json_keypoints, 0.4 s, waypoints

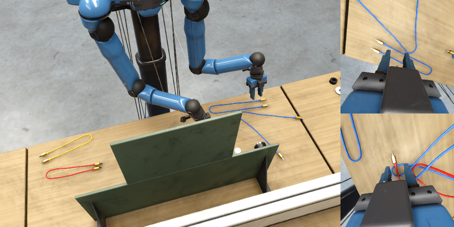R 381 192 66, 3 36 -93, 100 -8 0, 38. L 297 490 133, 26 4 -96, 18 -98 0, 37. Base. Camera 1206 -140 1473, -57 10 -82, 24 97 -6
{"right": {"points": [377.4, 148.4, 178.0, 352.5, 194.2, 66.2, 409.8, 189.3, 66.2]}, "left": {"points": [265.9, 485.2, 248.9, 302.1, 462.0, 133.3, 292.1, 518.6, 133.0]}, "base": [0.0, 0.0, 0.000]}

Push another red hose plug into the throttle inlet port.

{"right": {"points": [377.2, 150.2, 175.6, 357.0, 195.5, 63.8, 404.4, 191.9, 63.8]}, "left": {"points": [265.9, 485.3, 248.8, 302.0, 462.4, 133.1, 291.9, 519.0, 133.0]}}
